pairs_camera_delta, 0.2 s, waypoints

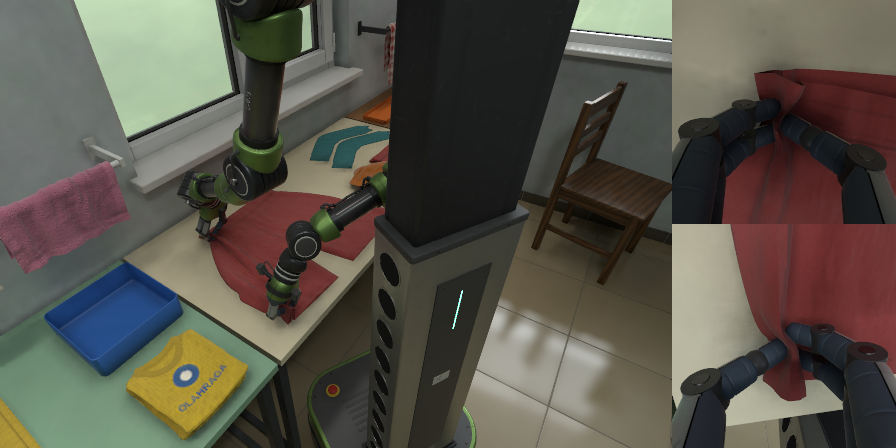R -136 220 1035, -10 63 77, 57 -60 56, 0, tips 0 -5 140, 12 10 145, -12 11 145. L -394 34 1285, -23 73 65, 57 -44 70, 0, tips 0 5 141, 12 -11 145, -12 -10 145. Base. Camera 979, -3 -78 -62

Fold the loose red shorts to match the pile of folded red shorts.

R: position x=+2 y=-16 z=-10 rotation rx=-0.2 ry=-0.3 rz=+0.3 thumb thumb_x=+0 thumb_y=+15 thumb_z=-7 index index_x=+0 index_y=-16 index_z=-7 middle middle_x=+0 middle_y=-15 middle_z=-7 | L: position x=+0 y=-9 z=-6 rotation rx=-0.3 ry=-0.2 rz=+0.3 thumb thumb_x=+0 thumb_y=-16 thumb_z=-9 index index_x=+0 index_y=+18 index_z=-8 middle middle_x=+0 middle_y=+17 middle_z=-7 | base forward=+0 left=+0 turn_left=+0.0
